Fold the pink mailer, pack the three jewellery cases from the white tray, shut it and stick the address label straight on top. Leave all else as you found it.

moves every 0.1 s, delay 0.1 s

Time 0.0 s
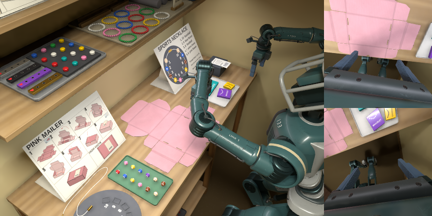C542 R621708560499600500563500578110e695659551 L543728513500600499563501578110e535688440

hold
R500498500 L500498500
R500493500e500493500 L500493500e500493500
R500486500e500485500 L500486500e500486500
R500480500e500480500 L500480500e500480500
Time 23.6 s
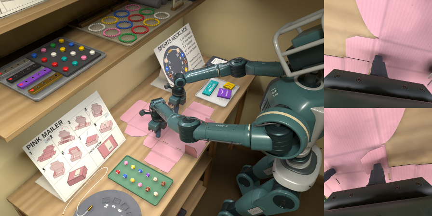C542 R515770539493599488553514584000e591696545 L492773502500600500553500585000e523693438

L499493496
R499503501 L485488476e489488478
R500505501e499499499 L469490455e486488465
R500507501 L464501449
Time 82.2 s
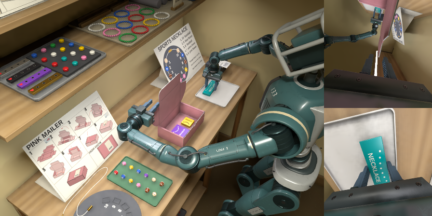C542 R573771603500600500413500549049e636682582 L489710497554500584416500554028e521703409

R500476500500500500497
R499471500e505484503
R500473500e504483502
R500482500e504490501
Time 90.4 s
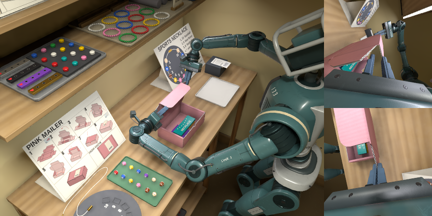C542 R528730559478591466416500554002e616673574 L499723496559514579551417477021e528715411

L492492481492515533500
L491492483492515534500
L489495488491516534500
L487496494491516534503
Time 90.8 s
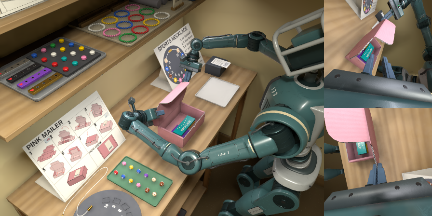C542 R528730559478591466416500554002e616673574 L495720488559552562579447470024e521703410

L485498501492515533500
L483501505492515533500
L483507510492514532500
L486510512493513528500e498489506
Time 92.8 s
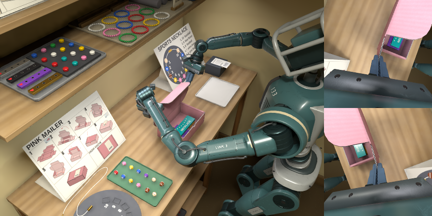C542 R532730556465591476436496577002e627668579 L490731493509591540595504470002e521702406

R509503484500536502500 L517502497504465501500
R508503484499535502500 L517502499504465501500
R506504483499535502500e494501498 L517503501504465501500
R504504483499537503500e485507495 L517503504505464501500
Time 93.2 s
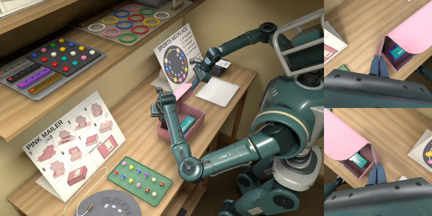C542 R536731549452588498483494598002e629665580 L498731492484589543597506523002e524707399

R502504483498537504500e477506491 L516504506506464501500
R500504483498538504500e470505487 L515504508506463500500
R497504484497537504500e465506483 L514504509506463500500
R495504485497537505500e465507481 L513504510507463500500
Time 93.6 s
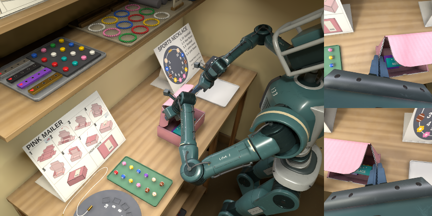C542 R536732541451584523538497593002e617667575 L505732495461585536571503570002e527713406

R500508488500526510500 L512508505510474505500
R508513490507512515500 L512513497512489513500
R513517492511503517500 L512517492512498518500
R513519492512501518500 L511519491512499519500
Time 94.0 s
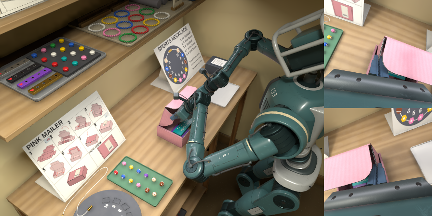C542 R538735536445572542563503577002e610673570 L511736496441573534547497588002e532722405

R511520493512501518500 L509520492512499519500
R510521494512501518500e486528486 L508521492512499519500
R509521495512500518500 L506521493512500519500
R507522496512500518500 L505522494512499519500
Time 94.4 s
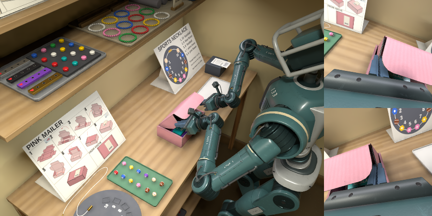C542 R542743533428544553562506578002e605686565 L515744493424545546549493587002e541728393

R505516497508500513500e497531488 L503516496508499513500
R503507499 L501507498503499506500
hold
hold
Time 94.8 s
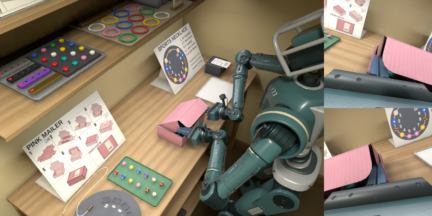C542 R544748532422527557561508579002e604693562 L517749491418528550550492586002e545731390

R500501501499500500518
hold
hold
hold
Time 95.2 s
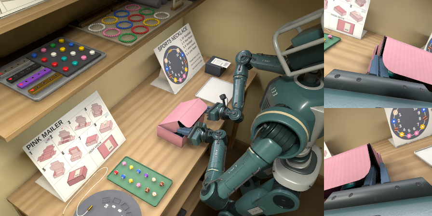C542 R544749532422527557561508579020e604694562 L517749491418528550550492586002e545731391

R500500500
R510496493e506510501
R524491483e515523503
R535489498500499498500e536522519
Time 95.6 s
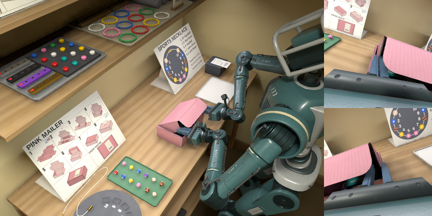C542 R549747528422528557561508579020e607698563 L517749491418528550550492586002e545731391

R539488527501496495504e562507538
R528479535502487488500e568474547
R508466522503477478507e555438541
R495461507504472473500e542425528
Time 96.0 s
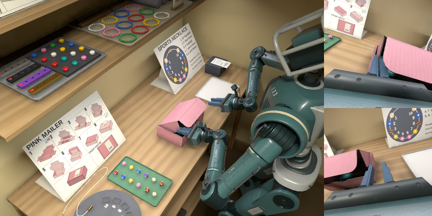C542 R560737539420541543545495589028e632688580 L517749491418528549549492587002e545731391

R491466499503472473500e531430513 Le500500500
R486473492503473474511e514438503
R480483483503473474500e491444493
R477491477503473474514e473448484
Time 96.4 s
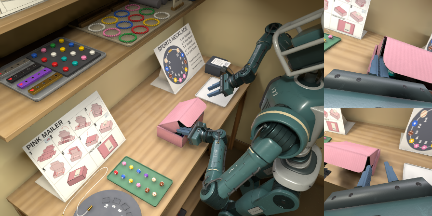C542 R554726536430570515501480598039e638661582 L517749491418528549549493587002e545731391

R474494475503473474500e463463480
R473496473504474474514e458485481
R473499470504472473500e449499476
R472500468503470471514e442503467
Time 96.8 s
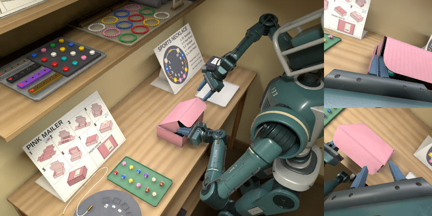C542 R542724525459591498456483588062e619651573 L517749491418528549549493587002e545731391

R472503466503469470500
R475509467503471472500
R482520473502477478496
R489533483501485486500
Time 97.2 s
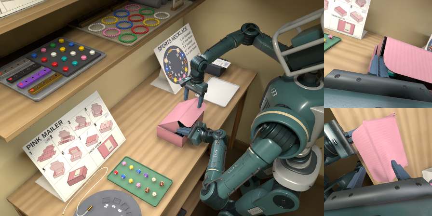C542 R532728511501600494422505562074e594658553 L517749491418528549549493587002e545731391

R495530493501493494500
R498516498
hold
R500501500500500500500
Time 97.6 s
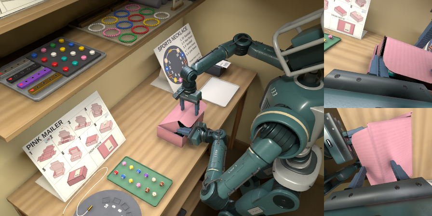C542 R530736509507600495419508557070e590664549 L517749491418528550550492587002e545731391

hold
hold
L499500500500500500518
hold
hold
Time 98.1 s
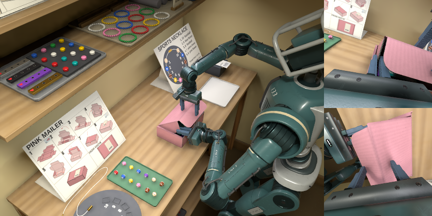C542 R530736509507600495419508557070e590664549 L517749491418528550550493587016e545731391

hold
L504499498
L517495490
L523491479500500499500e504496483
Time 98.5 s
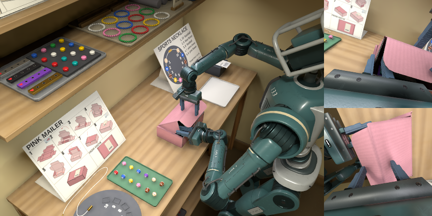C542 R530736509507600495419508557070e590664549 L520748490418528550550492586020e546731389

L504491463499501499500e496479464
L480493456497504497495e488460450
L468490472494509491500e480450457
L467486495491515486500e475447475
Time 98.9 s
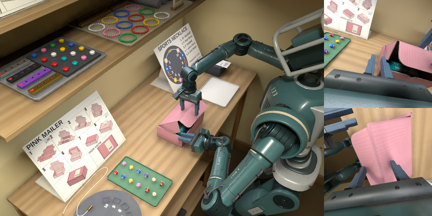C542 R530736509507600495419508557070e590664549 L515745475423536553555493583015e541717373

L469484507490517484485
L474488510490516484500
L477491513490515484500
L479493515490515484500
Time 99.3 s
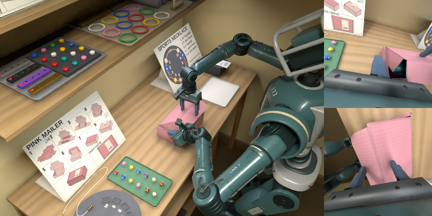C542 R530736509507600495418508557070e590664549 L503739479448559562571490569000e532699370

L480496518490516483500
L481502524490518482500
L482505528489518482500e480500543
L483506528489518483500e483506549
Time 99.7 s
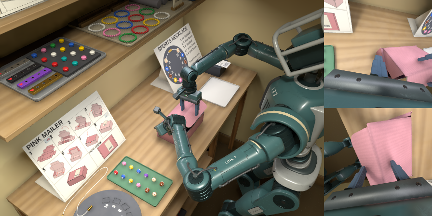C542 R530736509507600495418508557070e590664549 L494739489481578560583480552000e524694383

L487507526491517484500
L486506525491515486500
L486507524491514486500
L493511528493513488500
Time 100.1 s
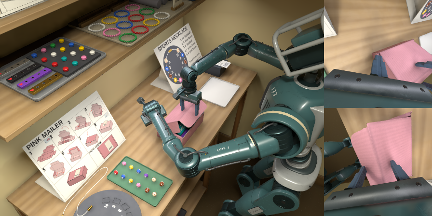C542 R530736509507600495418508557070e590664549 L488741500513586550587466536000e518695408

L502517535494510491500
L509523541495507494500
L518528544497503497500
L524532541
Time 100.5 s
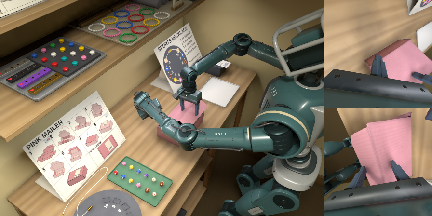C542 R530736509507600495418508557070e590664549 L492750517528587542587459528000e523695435

L524532523
L518527504
L509515497
L503505499
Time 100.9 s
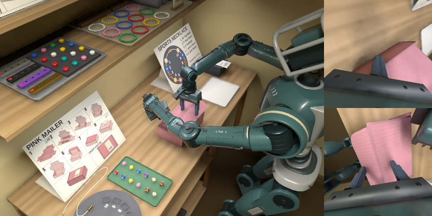C542 R530736509507600495419508557070e590664549 L500761523527587541587460528000e526701438

hold
hold
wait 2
L499500499
hold
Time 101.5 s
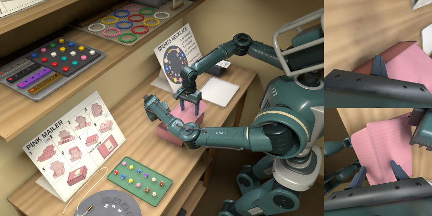C542 R530736509507600495418508557070e590664549 L500761523527587542587460528000e526702437

hold
R500501500501499501495
R500504501504499506500
R501508501507498511492e505487504
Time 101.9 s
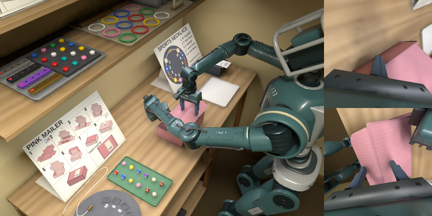C542 R530736509503600498418504557065e590663549 L500761522527587542587460529000e526702437

R501510502509498513500e504486502
R500509502510498514494 Le498496500
R499507502510499514500
R498506502509500514495
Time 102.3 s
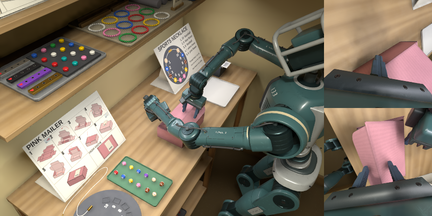C542 R530740509482598512418479553055e592657549 L500761522527587542587460529000e525700437

R497505502509500514500
R497505503509500514494
R497504502510500514500
R498505502510500514496
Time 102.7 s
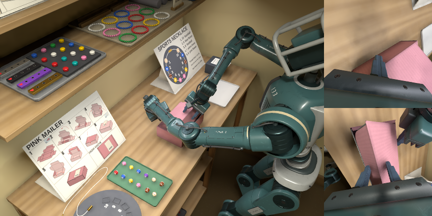C542 R529742510462589524425455549044e591654547 L500761522527587542587460529000e525701437

R498506502509500514500
R499509501508500513503
R501511499507500510500e492506489
R503513497505500507506e492508489 L500500500
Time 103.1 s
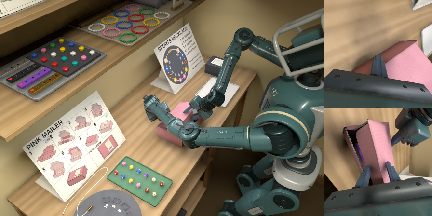C542 R529745510447577534435437542045e588655542 L500761522527587542587460529000e525700437

R505513497501500502500e495508494
R507514496498500496513
R509511496493501488500
R509508494489500483507
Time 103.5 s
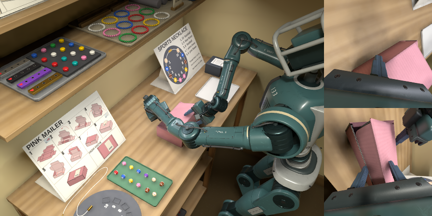C542 R532750508451581532432441544064e587658542 L500761522527587542587460529000e525700437

R508510495488500483500
R507514495489500484500
R506517496491500485500
R504516496491500487500
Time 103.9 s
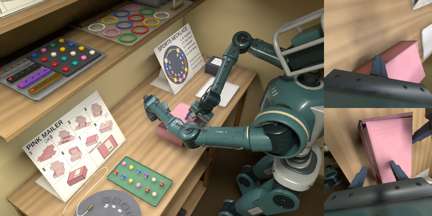C542 R535755506471594519421466551067e589661546 L500761522527587542587460528000e525700437

R502511498494500492500
R501504499
hold
hold
R500489500e501490499 L497484502493492502500
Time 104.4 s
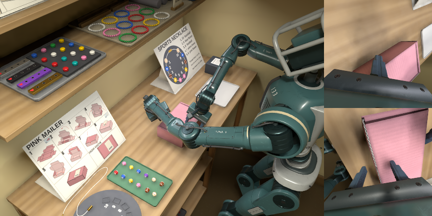C542 R535757506478596514419474553067e589664547 L500761522527587542587460529000e525700437

R503478503500500500497 L495467504486484504500
R516472521504500505500 L498458504484481504500
R531474541507501509495 L505461504483480504500
R537476551508501511500 L516466506482479505500
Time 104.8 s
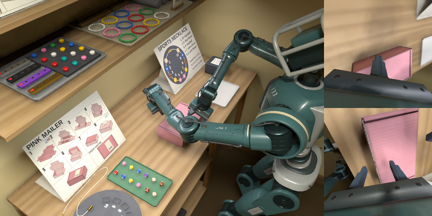C542 R540748512473595518421468552061e596654554 L498747523514595529579472554000e523689441

R538479552508501512496e545482538 L527474507482479505500
R537484554509501512500e555505548 L534482508482479505500
R535489554509501512497e564528551 L534489508484482504500
R534494558509501512500e576541548 L523494506490488502500
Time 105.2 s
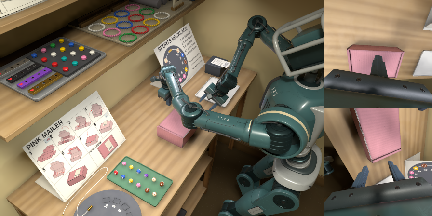C542 R556740534458586529429449547055e620655574 L510737527501600505560495580000e528681452

R533497560509501512497e583541536 L509498502
R532500560509501512500e591542523
R532500560509501512496e593536509
R532500561509501512500e591527496 Le500501501
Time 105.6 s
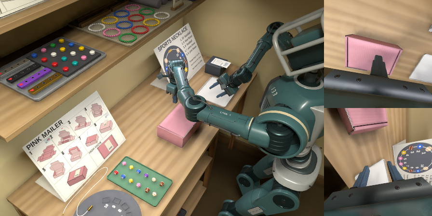C542 R570739560444573540440431541048e658671585 L514736527500600500554500584000e529681454

R532500561509501512497e581517484
R532500562509502512500
R532500561509502512497
R532501560509501513500
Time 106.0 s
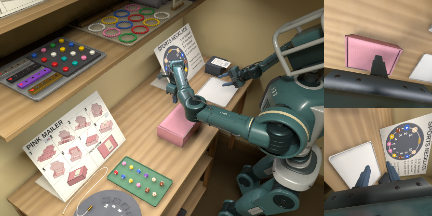C542 R584739586433556549454417532042e689676577 L514736528500600500554500584000e529681454

R532503559509501513496
R531508556509501511500
R529511552509501510497
R529515551508501511500
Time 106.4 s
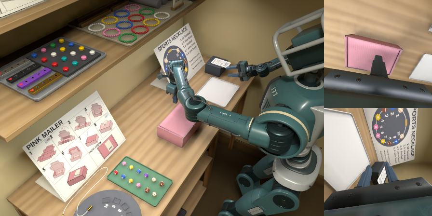C542 R598742611426537556469407521035e698676572 L514736528500600500554500584000e529681454

R529518550508501512500
R527518545507500511500
R523517538506500509500e476513511
R515511526504500506500e482512508
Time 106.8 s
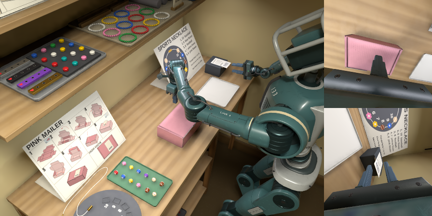C542 R610749632422519560484402510035e690679576 L514736528500600500554500584000e529681454

R506505511502500503497e493507502
Re499502500
R500499499500501500500
R499499500
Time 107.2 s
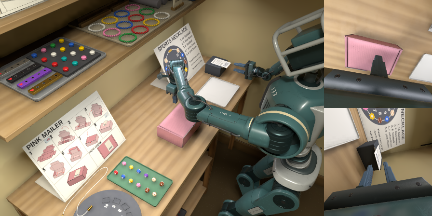C542 R613752636421514560488401508032e688681577 L514736528500600500554500584000e529681454

hold
hold
hold
hold
R490503510
